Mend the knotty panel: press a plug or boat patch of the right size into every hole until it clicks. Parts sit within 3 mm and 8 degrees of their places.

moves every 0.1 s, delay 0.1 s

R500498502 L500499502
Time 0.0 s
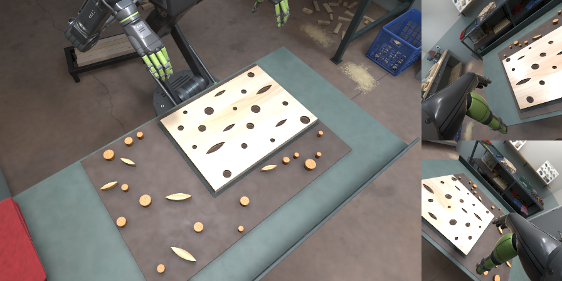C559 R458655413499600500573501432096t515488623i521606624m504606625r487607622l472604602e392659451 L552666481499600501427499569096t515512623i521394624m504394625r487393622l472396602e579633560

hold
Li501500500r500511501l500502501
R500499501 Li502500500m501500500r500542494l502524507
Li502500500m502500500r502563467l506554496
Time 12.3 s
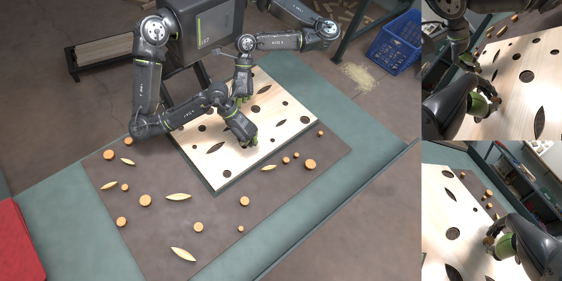C559 R530716380502600499582497443016t515531624i524562625m506563625r489542557l478542552e443705387 L524717422499600498507502600010t515466624i524440625m506442625r490457557l478459552e603670463

Rt501510497l500500499 Lt500498499i500502499r500501502l501501502
Ri499495499 Lt500496499i500503499r500501502
Rt502514496i499493499m500494498 Lt500497499
Rt502516495i499492498m500493497 Lt500495499m500502499l500500501
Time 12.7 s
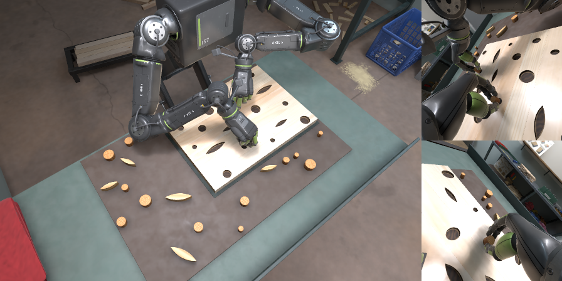C559 R530716380502600499582497443015t515532624i524562626m506563625r490543556l478542551e443705387 L524717422499600498507502600010t515466624i524440625m506441625r490458559l479460554e603670463

hold
Rt501513496
R500499500t501511497i499494498m500494498 Ll500500499
R500500500t501510497i499495498m500495498 Lt501496499
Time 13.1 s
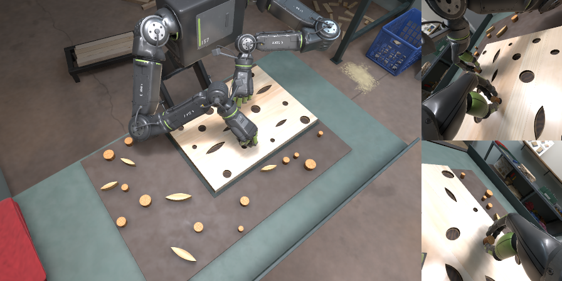C559 R530716380502600499582497443015t515532624i524561625m506563624r490543556l478542551e443705387 L524717422499600498507502600010t515466624i524440625m506441625r490459559l478460554e603670463

Rt501509498m500496499 Lt501497499i499502499m500501499
Rt500508498i499496499 Lr500500501l501500501
Lt500497499
Lt500494498i499504499m500502499
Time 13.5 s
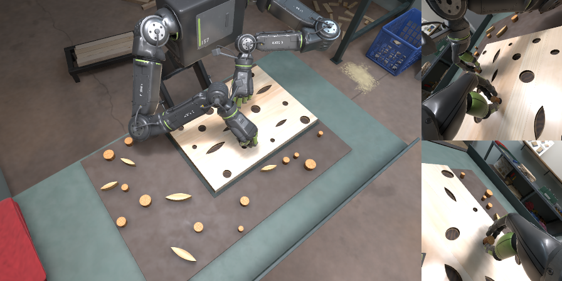C559 R530716380502600499582497443016t515532624i524562625m506563625r490543556l478542551e442705387 L524717422499600498507502600010t515466624i524440625m506441625r490459560l479460554e603670463

R500500500t501507498m500497499 Lt501489497i499506499m500504499r500500499l500500499
R500503499501500499500t501506499i499497499 Lt501488496i499507498m500505498r500499497l500499498
R500504498501500498500t501505499r500500501l501500501
R500504498r500499501 Lt501491497i499506498m500504498r500499498l500499498
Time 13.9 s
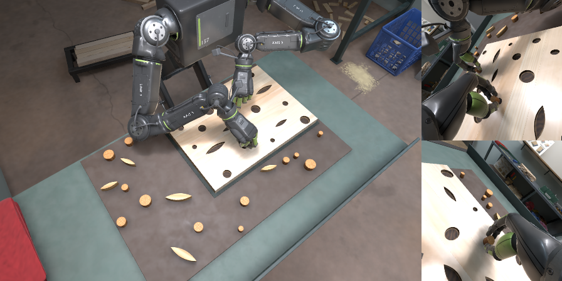C559 R530718379504600500582497443016t515531624i524562625m506563625r490543556l478542551e441706388 L524717422499600498507502600009t515465624i524441625m506442625r490458558l479459553e603670463

R500504499t500505499m501498499r500499502l501499502 Lt500492498i499505499r499499498
R500504501t500504499i500498499 Lt500493498m500503499
R500503501t500502500i500499500m500499500 Li499504498
R500502501t500501500i500500501m499500500r500501499l500501499 Lt500494498m500502499
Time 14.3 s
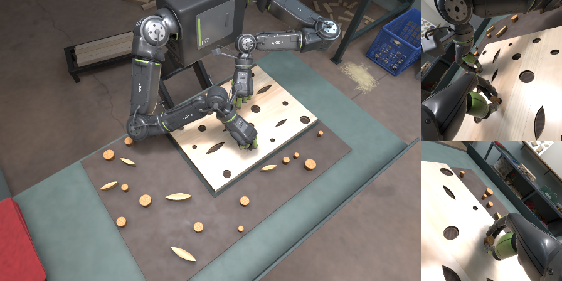C559 R530720379504600500582496443017t515531625i524562625m506563625r490542558l479541553e440707389 L524717422499600498507502600009t515465624i524441626m506442625r490457556l478459551e603670463

Rt500498500i500502500m499502500 L500502502t501496499i499503499m500501499r500500501l500500501
Rt500496500i500504500m500504500 L501505502t501495499m500502499r500501501
R500493501499500500500t500494500i500507499m500506500r500499501l500499501 L502506501499500500500t501491498i499505499m500504499
R501482501498500499500m500504500r500498504l501498503 L502505500r500500499l501500500
